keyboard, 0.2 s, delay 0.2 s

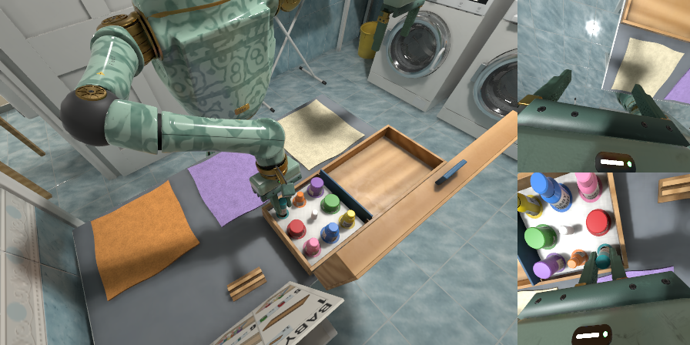R 15 544 287, 15 96 -22, -83 0 -55, 21. L 344 350 696, 0 100 0, -83 0 -56, 110. Base. Camera 1422, -7 81 58, 100 8 0

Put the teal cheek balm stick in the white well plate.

R> f5 x21
